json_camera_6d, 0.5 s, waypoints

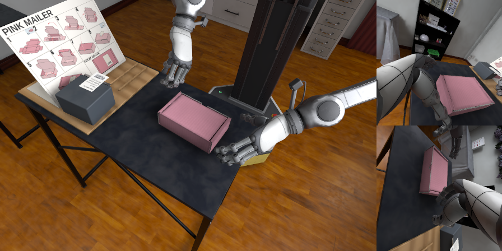R -65 -156 729, -57 53 63, 29 85 -45, 39, tips 14 25 134, 25 81 136, 6 78 136, -11 76 132. L 114 18 632, -74 -2 68, 52 -66 54, 104, tips 7 27 126, 25 -129 124, 7 -129 125, -11 -130 121. Base. Camera 1308, 7 -63 -78
{"right": {"position": [-0.065, -0.156, 0.729], "rotation": [0.771, 0.068, 0.634, 0.292, 0.846, -0.446], "gripper": 0.039, "thumb": [0.014, 0.025, 0.134], "index": [0.025, 0.081, 0.136], "middle": [0.006, 0.078, 0.136], "ring": [-0.011, 0.076, 0.132]}, "left": {"position": [0.114, 0.018, 0.632], "rotation": [-0.435, -0.749, -0.499, 0.518, -0.662, 0.542], "gripper": 0.104, "thumb": [0.007, 0.027, 0.126], "index": [0.025, -0.129, 0.124], "middle": [0.007, -0.129, 0.125], "ring": [-0.011, -0.130, 0.121]}, "base": [0.000, 0.000, 0.000]}

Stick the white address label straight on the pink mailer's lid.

{"right": {"position": [-0.140, -0.173, 0.744], "rotation": [0.236, -0.177, 0.956, 0.612, 0.791, -0.005], "gripper": 0.032, "thumb": [0.014, 0.027, 0.133], "index": [0.025, 0.074, 0.136], "middle": [0.006, 0.073, 0.136], "ring": [-0.011, 0.075, 0.132]}, "left": {"position": [0.092, -0.006, 0.586], "rotation": [-0.611, -0.750, -0.253, 0.542, -0.630, 0.556], "gripper": 0.104, "thumb": [0.007, 0.027, 0.125], "index": [0.025, -0.129, 0.124], "middle": [0.007, -0.129, 0.125], "ring": [-0.011, -0.130, 0.120]}, "base": [0.000, 0.000, 0.000]}
